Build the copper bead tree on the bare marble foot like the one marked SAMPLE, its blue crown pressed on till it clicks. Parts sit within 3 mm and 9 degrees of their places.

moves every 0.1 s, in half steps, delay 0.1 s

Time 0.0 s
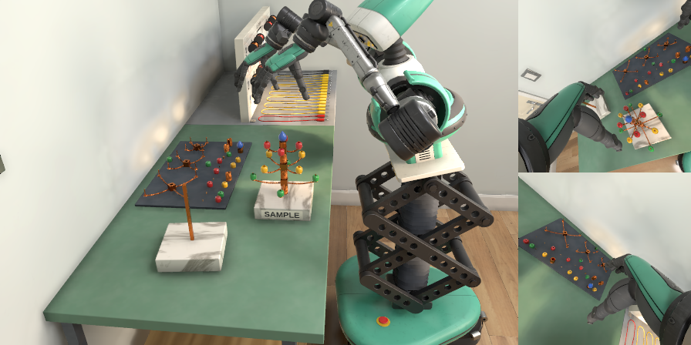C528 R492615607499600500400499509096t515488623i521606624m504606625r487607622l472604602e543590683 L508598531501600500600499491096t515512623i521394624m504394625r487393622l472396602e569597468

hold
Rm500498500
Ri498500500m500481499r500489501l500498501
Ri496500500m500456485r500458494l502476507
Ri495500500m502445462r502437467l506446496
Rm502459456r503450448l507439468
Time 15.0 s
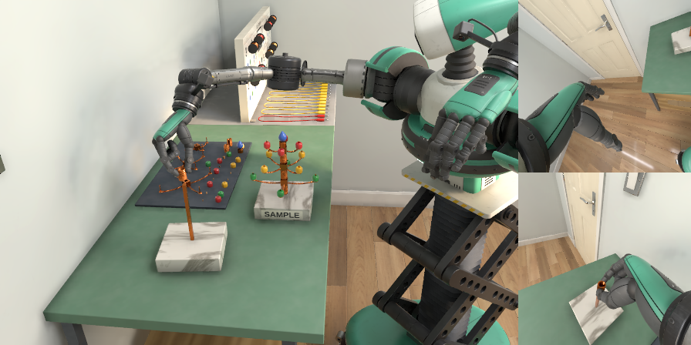C528 R449622487523588459414499448005t516533624i516561625m506545563r490542556l478541551e513598582 L572588418501600500587499550096t515512623i521394624m504394625r487393622l472396602e648596399

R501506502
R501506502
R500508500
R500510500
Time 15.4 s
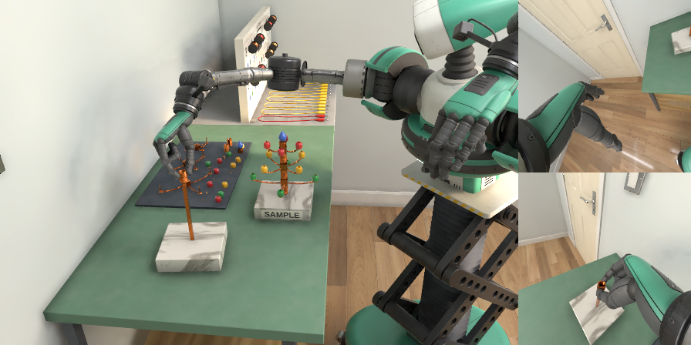C528 R449623487523588459414499448005t516533624i516561625m506545563r490542556l478541551e513598582 L572588418501600500587499550096t515512623i521394624m504394625r487393622l472396602e648596399

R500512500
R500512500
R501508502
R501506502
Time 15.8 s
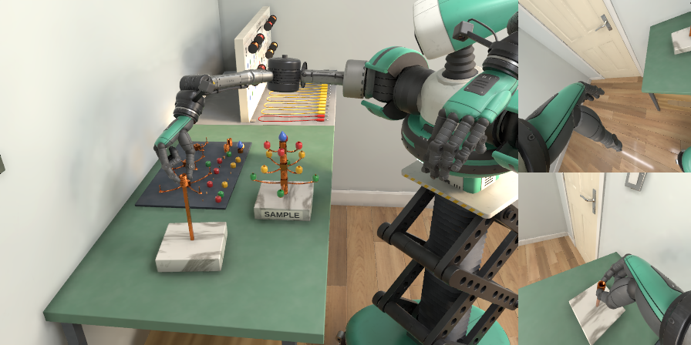C528 R449626487523588459414499448005t516533624i516561625m506545563r490542556l478541551e513599583 L572588418501600500587499550096t515512623i521394624m504394625r487393622l472396602e648596399

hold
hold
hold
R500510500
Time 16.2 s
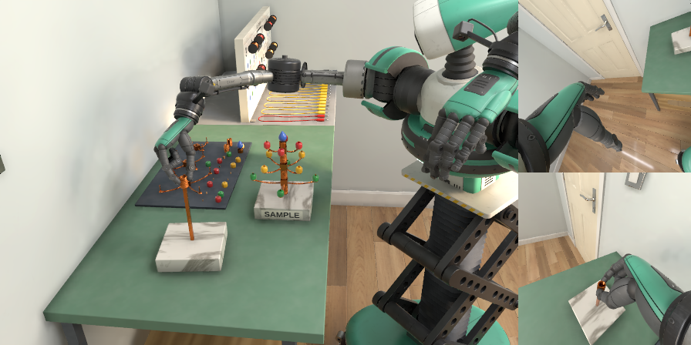C528 R449626487523588459414499448005t516533624i516561625m506545563r490542556l478541551e513600583 L572588418501600500587499550096t515512623i521394624m504394625r487393622l472396602e648596399

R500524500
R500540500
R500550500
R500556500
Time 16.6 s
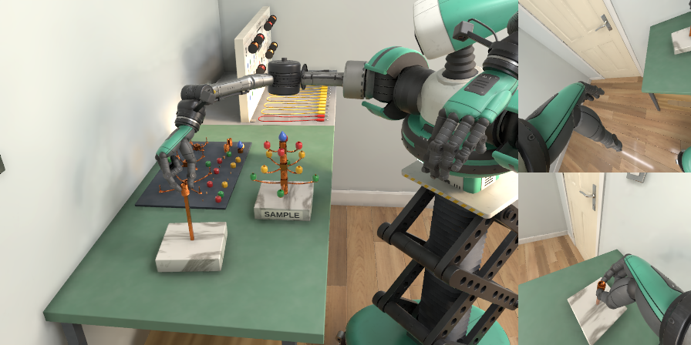C528 R449631487523588459414499448005t516533624i516561625m506545563r490542556l478541551e513602583 L572588418501600500587499550096t515512623i521394624m504394625r487393622l472396602e648596399

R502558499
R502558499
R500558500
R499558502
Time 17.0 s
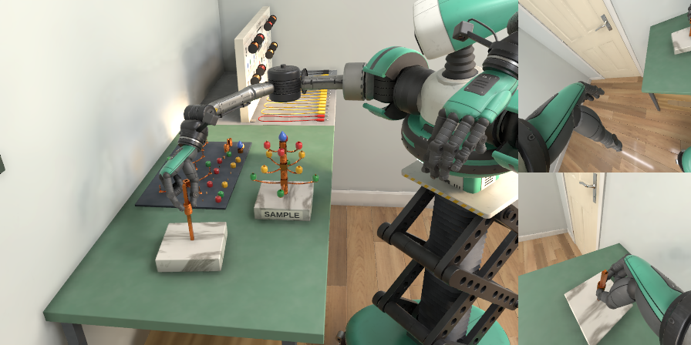C528 R449646487524588459414499448005t516533624i516561625m506545563r490542556l478541551e513606584 L572588418501600500587499550096t515512623i521394624m504394625r487393622l472396602e648596399

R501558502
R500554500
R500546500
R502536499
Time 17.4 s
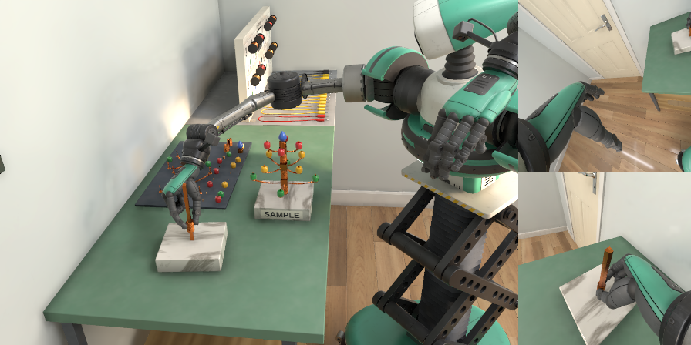C528 R449658487524588459414499448005t516533624i516561625m506545563r490542556l478541551e513611584 L572588418501600500587499550096t515512623i521394624m504394625r487393622l472396602e648596399

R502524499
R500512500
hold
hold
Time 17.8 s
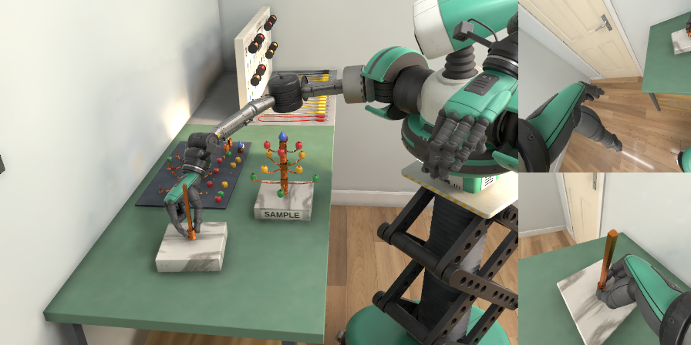C528 R449663487523588459414499448005t516533624i516561625m506545563r490542556l478541551e513614583 L572588418501600500587499550096t515512623i521394624m504394625r487393622l472396602e648596399

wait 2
Rt501508498i501491498r500501500
R500500500t500503499i500497499r500501500
Rt500499500i500501500r500499500
R501498502t500499500r500499500
